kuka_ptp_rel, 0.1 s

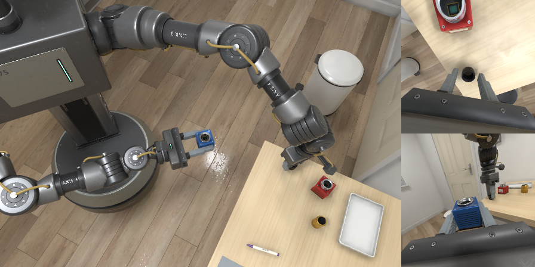R joints 69 -16 -100 78 11 -9 -110, 421 387 101, 10 99 0, 99 -10 1, 45. L joints -64 137 22 55 -56 43 106, 565 622 28, 0 0 -100, 3 -100 0, 46. Torso joints 584. Camera 769 211 930, -41 18 -90, 38 92 1

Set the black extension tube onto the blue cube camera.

R: GRIP(34.9)
L: PTP_REL {A1 -0.21, A2 0.07, A3 -0.05, A4 -0.29, A5 0.10, A6 0.19, A7 -0.07}
L: GRIP(5.7)
